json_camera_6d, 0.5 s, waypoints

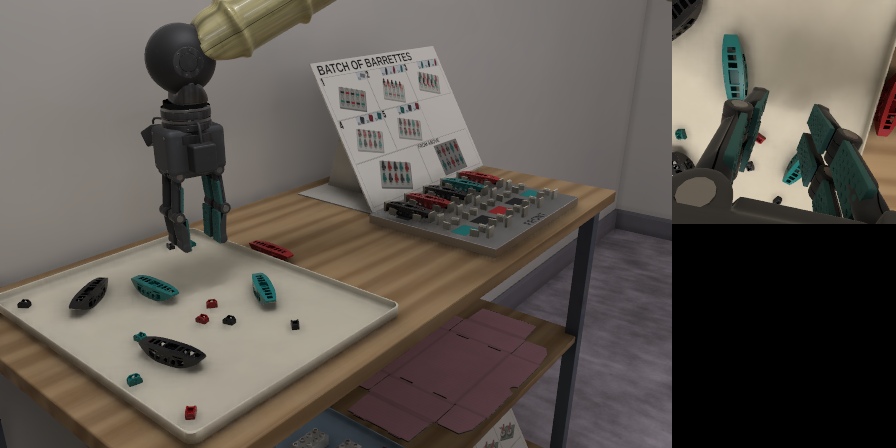R -191 9 889, 1 93 36, 80 -22 55, 40. Base. Camera 411, -1 -93 -35
{"arm": {"position": [-0.191, 0.009, 0.889], "rotation": [-0.595, -0.284, 0.752, 0.803, -0.223, 0.552], "gripper": 0.040}, "base": [0.000, 0.000, 0.000]}

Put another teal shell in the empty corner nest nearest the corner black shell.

{"arm": {"position": [-0.248, 0.027, 0.862], "rotation": [-0.799, -0.213, 0.562, 0.601, -0.290, 0.745], "gripper": 0.040}, "base": [0.000, 0.000, 0.000]}
